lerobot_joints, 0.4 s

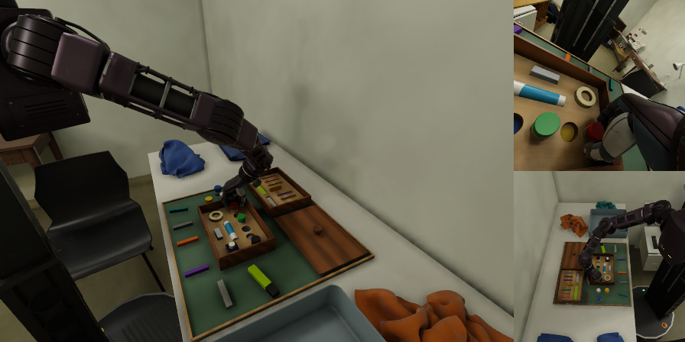R joints 58 34 -106 53 127 -64 -127, 418 -194 45, 0 -1 -100, -60 80 -1, 25, tips 12 13 104, 12 65 105, 6 37 59, -8 34 51, -18 34 46. Torso joints 818. Base. Camera -45 -729 573, 64 59 -49, 66 -75 -3
{"j1.pos": 58.3, "j2.pos": 34.2, "j3.pos": -105.6, "j4.pos": 52.8, "j5.pos": 127.4, "j6.pos": -64.1, "j7.pos": -126.5, "grip.pos": 31, "thumb_x.pos": 12.5, "thumb_y.pos": 13.4, "thumb_z.pos": 104.5, "index_x.pos": 12.4, "index_y.pos": 65.4, "index_z.pos": 105.2, "middle_x.pos": 5.5, "middle_y.pos": 36.5, "middle_z.pos": 59.1, "ring_x.pos": -8.1, "ring_y.pos": 34.4, "ring_z.pos": 51.2, "little_x.pos": -18.3, "little_y.pos": 33.6, "little_z.pos": 46.2, "t1.pos": 817.9, "forward.pos": 0.0, "left.pos": 0.0, "turn_left.pos": 0.0}

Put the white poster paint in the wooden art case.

{"j1.pos": 64.2, "j2.pos": 39.3, "j3.pos": -108.3, "j4.pos": 64.2, "j5.pos": 126.7, "j6.pos": -62.8, "j7.pos": -120.4, "grip.pos": 36, "thumb_x.pos": 12.5, "thumb_y.pos": 10.8, "thumb_z.pos": 104.5, "index_x.pos": 12.4, "index_y.pos": 68.3, "index_z.pos": 105.2, "middle_x.pos": 5.5, "middle_y.pos": 36.9, "middle_z.pos": 61.5, "ring_x.pos": -8.2, "ring_y.pos": 34.2, "ring_z.pos": 54.5, "little_x.pos": -17.4, "little_y.pos": 32.6, "little_z.pos": 48.7, "t1.pos": 818.4, "forward.pos": 0.0, "left.pos": 0.1, "turn_left.pos": 0.0}
